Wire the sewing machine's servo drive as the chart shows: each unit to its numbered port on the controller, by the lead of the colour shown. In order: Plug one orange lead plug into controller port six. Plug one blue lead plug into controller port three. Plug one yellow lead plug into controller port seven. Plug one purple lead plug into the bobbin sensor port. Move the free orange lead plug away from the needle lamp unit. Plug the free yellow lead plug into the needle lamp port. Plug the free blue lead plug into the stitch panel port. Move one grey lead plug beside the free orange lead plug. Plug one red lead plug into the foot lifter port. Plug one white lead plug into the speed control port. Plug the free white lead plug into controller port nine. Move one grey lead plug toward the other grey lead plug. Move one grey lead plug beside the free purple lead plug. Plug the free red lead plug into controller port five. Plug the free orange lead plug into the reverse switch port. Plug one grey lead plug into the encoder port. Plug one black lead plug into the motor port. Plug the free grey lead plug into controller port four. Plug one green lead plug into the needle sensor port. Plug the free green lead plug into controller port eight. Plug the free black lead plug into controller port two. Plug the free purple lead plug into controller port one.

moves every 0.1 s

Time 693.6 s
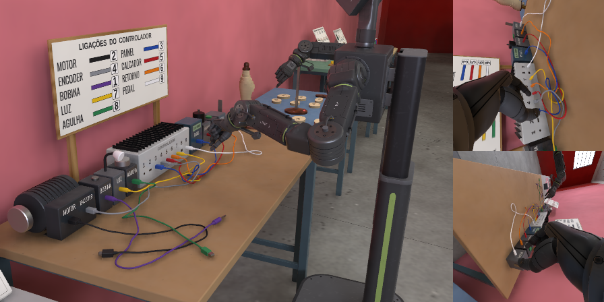C519 R557604788445582517470500405014t512521604i513558605m506536562r492534555l482533550e658568788 L487625627439579495512502401017t512481604i513439605m505464562r492466555l482467550e565597553

hold
hold
hold
hold
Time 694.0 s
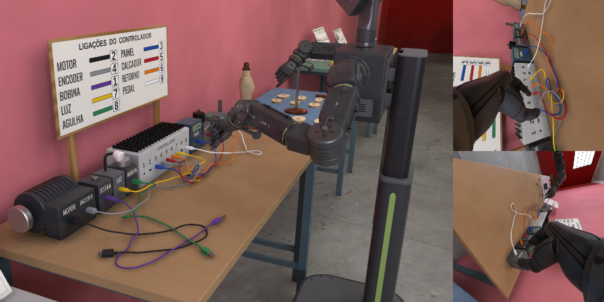C519 R558605789445582517470500405014t512521604i513558605m506536562r492534555l482533550e658568788 L488624628438579494512502401017t512481604i513439605m505464562r492466555l482467550e565597553

hold
hold
L498500495500498499500
L488503482501489497500
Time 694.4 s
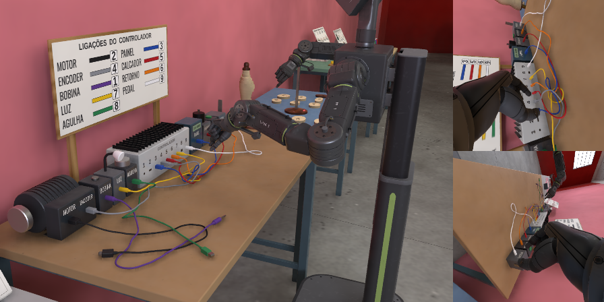C519 R558605789445582517470500405014t512521604i513558605m506536562r492534555l482533550e658568788 L487625627439579494513502401017t512481604i513439605m505464562r492466555l482467550e565597553

L473508458502475493500e502503500
L459514426505458489500e504504501
L452520393508440486500e505505501
L455523363512425485500e507507501
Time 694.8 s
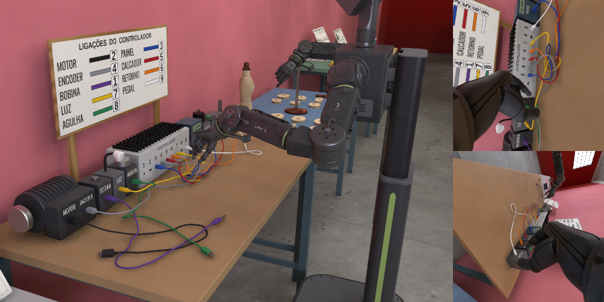C519 R558605789445582517470500405014t512521604i513558605m506536562r492534555l482533550e658568788 L474630602458587474558504419017t512481604i513439605m505464562r492466555l482467550e566598553

L468526342515413487500e508508501
L489527333516407492500e509508501
L512527337515407496500e509508501
L530525353512414500500e509507501
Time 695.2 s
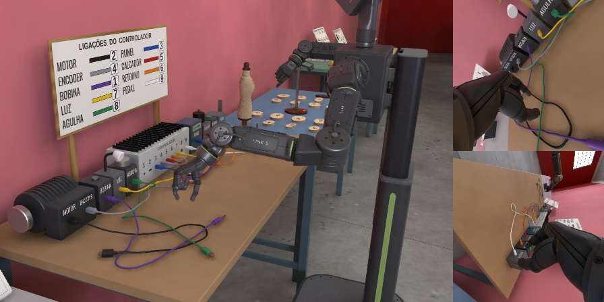C519 R558604788445582517470500405014t512521604i513558605m506536562r492534555l482533550e658568788 L472639549500596472600502507017t512481604i513439605m505464562r492466555l482467550e569600553

L540522379508427502500e507506501
L538517412504444503500e506505501
L528511446501464502500
hold
